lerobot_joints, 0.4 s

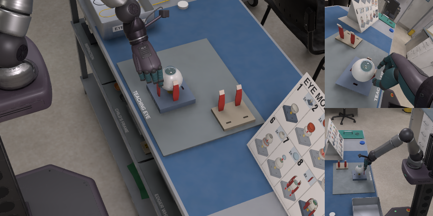R joints -41 41 -49 117 -16 29 112, 473 -105 107, 17 0 -99, -5 -100 0, 20, tips 15 22 124, 15 72 126, 6 44 73, -10 42 64, -22 40 58. Torso joints 734. Base. Camera 33 -1201 1295, 26 61 -75, 92 -39 -1
{"j1.pos": -41.2, "j2.pos": 40.9, "j3.pos": -48.8, "j4.pos": 116.7, "j5.pos": -16.4, "j6.pos": 28.7, "j7.pos": 112.1, "grip.pos": 21, "thumb_x.pos": 15.0, "thumb_y.pos": 22.2, "thumb_z.pos": 124.1, "index_x.pos": 15.3, "index_y.pos": 71.7, "index_z.pos": 125.5, "middle_x.pos": 6.3, "middle_y.pos": 43.5, "middle_z.pos": 73.4, "ring_x.pos": -9.8, "ring_y.pos": 41.8, "ring_z.pos": 64.1, "little_x.pos": -21.7, "little_y.pos": 39.8, "little_z.pos": 58.2, "t1.pos": 734.1, "forward.pos": 0.0, "left.pos": 0.0, "turn_left.pos": 0.0}

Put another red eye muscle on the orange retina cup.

{"j1.pos": -29.1, "j2.pos": 29.3, "j3.pos": -44.5, "j4.pos": 114.6, "j5.pos": -25.0, "j6.pos": 20.2, "j7.pos": 88.5, "grip.pos": 21, "thumb_x.pos": 15.2, "thumb_y.pos": 21.7, "thumb_z.pos": 124.2, "index_x.pos": 15.3, "index_y.pos": 71.5, "index_z.pos": 125.5, "middle_x.pos": 6.3, "middle_y.pos": 43.5, "middle_z.pos": 74.4, "ring_x.pos": -9.8, "ring_y.pos": 41.3, "ring_z.pos": 64.6, "little_x.pos": -21.6, "little_y.pos": 39.2, "little_z.pos": 59.2, "t1.pos": 734.2, "forward.pos": 0.0, "left.pos": 0.0, "turn_left.pos": 0.0}
